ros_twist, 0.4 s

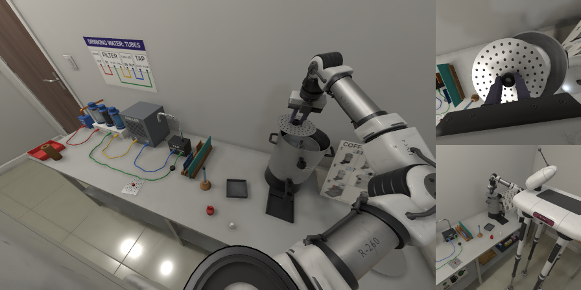R 845 -100 381, 22 0 -98, -1 -100 0, 26. Base. Camera 248 29 715, 69 26 -68, 35 -94 0

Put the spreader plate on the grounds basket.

twist: {linear: {x: -0.012, y: -0.105, z: -0.097}, angular: {x: -0.01, y: 0.00, z: 0.00}}
gripper: {position: 0.015}
cmd_vel: {linear: {x: 0.000, y: 0.000}, angular: {z: 0.000}}
